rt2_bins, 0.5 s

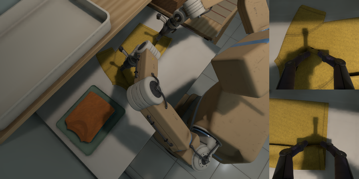R 524 -176 36, 45 5 -89, 11 -99 0, 35, tips 0 -26 146, 0 25 147. L 560 93 25, 47 0 -88, -1 -100 -1, 19, tips 0 18 146, 0 -18 147. Base. Camera 194 380 826, 27 -24 -93, -78 -63 -6

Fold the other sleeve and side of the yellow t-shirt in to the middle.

0 128 128 128 128 128 128 185 128 128 128 128 128 128 145 128 128 127 116 128 211 128 131 128 128 126 128 128 128 128
